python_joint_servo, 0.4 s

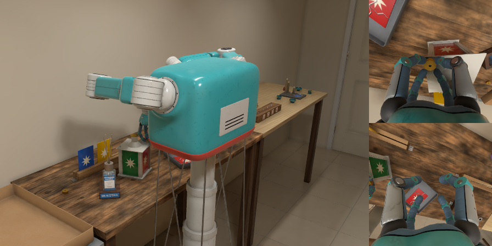R joints 68 68 -67 124 -109 78 5, 435 -249 266, 30 3 -95, -35 -92 -14, 50, tips 0 -32 123, 32 0 123, 0 32 123, -32 0 122. L joints 85 11 -90 89 -96 73 -112, 351 -55 158, 0 -1 -100, -89 45 0, 26, tips 0 20 122, 21 0 123, 0 -20 123, -18 0 122. Torso joints 614. Base. Camera -800 1154 829, 58 -74 -33, -78 -62 3
right.servo_j([1.188, 1.190, -1.175, 2.171, -1.901, 1.368, 0.079])
right.gripper.move(0.050)
right.move_thumb(0.000, -0.032, 0.123)
right.move_index(0.032, 0.000, 0.123)
right.move_middle(0.000, 0.032, 0.123)
right.move_ring(-0.032, 0.000, 0.122)
left.servo_j([1.488, 0.190, -1.564, 1.549, -1.680, 1.277, -1.951])
left.gripper.move(0.026)
left.move_thumb(0.000, 0.020, 0.122)
left.move_index(0.021, 0.000, 0.123)
left.move_middle(0.000, -0.020, 0.123)
left.move_ring(-0.018, 0.000, 0.122)
torso.move(0.614)
base.move(0.000, 0.000, 0.000)

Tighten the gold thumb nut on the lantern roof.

left.servo_j([1.461, 0.193, -1.528, 1.553, -1.704, 1.313, -0.994])
left.gripper.move(0.031)
left.move_thumb(0.000, 0.023, 0.122)
left.move_index(0.022, 0.000, 0.122)
left.move_middle(0.000, -0.022, 0.123)
left.move_ring(-0.021, 0.000, 0.122)
